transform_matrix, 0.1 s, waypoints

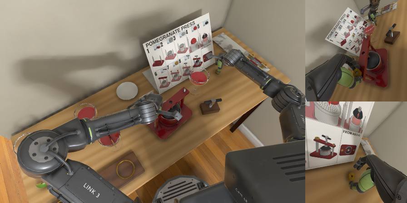R 658 -390 52, 1 1 -100, 85 -52 0, 46, tips 15 16 124, 23 77 125, 6 78 126, -10 40 66, -21 39 59. L 441 68 188, -1 0 -100, -86 50 0, 21, tips 17 -28 124, 24 -64 125, 6 -65 125, -9 -41 57, -21 -41 52. Base. Camera 96 190 915, 48 -15 -87, -33 -94 -2
right matrix: 0.522 0.853 0.009 0.658 0.853 -0.522 0.006 -0.390 0.010 0.004 -1.000 0.052; gripper: 0.046; thumb: 0.015 0.016 0.124; index: 0.023 0.077 0.125; middle: 0.006 0.078 0.126; ring: -0.010 0.040 0.066; little: -0.021 0.039 0.059
left matrix: -0.504 -0.864 -0.007 0.441 -0.864 0.504 -0.004 0.068 0.007 0.004 -1.000 0.188; gripper: 0.021; thumb: 0.017 -0.028 0.124; index: 0.024 -0.064 0.125; middle: 0.006 -0.065 0.125; ring: -0.009 -0.041 0.057; little: -0.021 -0.041 0.052
base: 0.000 0.000 0.000

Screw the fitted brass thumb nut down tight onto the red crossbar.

right matrix: 0.522 0.853 0.008 0.658 0.853 -0.522 0.006 -0.391 0.009 0.004 -1.000 0.052; middle: 0.007 0.078 0.126; little: -0.021 0.039 0.058
left matrix: -0.800 -0.600 0.005 0.446 -0.600 0.800 -0.008 0.068 0.001 -0.010 -1.000 0.192; gripper: 0.006; thumb: 0.014 -0.051 0.116; index: 0.022 -0.056 0.122; middle: 0.006 -0.056 0.122; ring: -0.010 -0.041 0.057
